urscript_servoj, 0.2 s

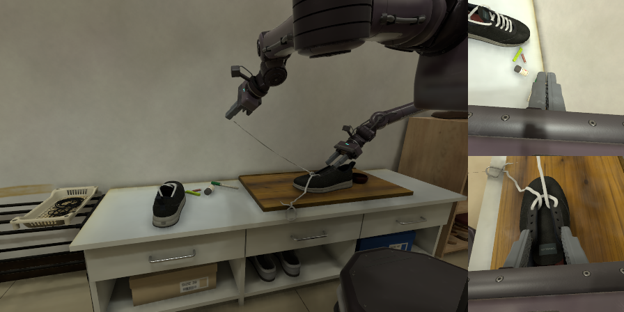R joints 64 32 -99 79 -29 21 -136, 489 28 532, -2 77 -64, 100 3 0, 40. L joints 112 118 -111 130 -52 -43 -10, 419 525 753, 63 45 -63, 77 -24 60, 1. Torso joints 471. Base. Camera -331 704 808, 94 -25 -25, -25 -97 2
servoj([1.1232, 0.5591, -1.7270, 1.3803, -0.5072, 0.3604, -2.3682]) # right
rq_move(161) # right
servoj([1.9594, 2.0589, -1.9443, 2.2699, -0.9146, -0.7532, -0.1778]) # left
rq_move(252) # left
set_torso([0.471])
set_base([0.000, 0.000, 0.0000])

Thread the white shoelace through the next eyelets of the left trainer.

servoj([1.1216, 0.5568, -1.7306, 1.3776, -0.5084, 0.3525, -2.3688]) # right
rq_move(162) # right
servoj([1.9892, 2.0954, -1.9200, 2.2604, -0.9493, -0.7209, -0.2096]) # left
rq_move(255) # left
set_base([0.000, 0.000, -0.0003])
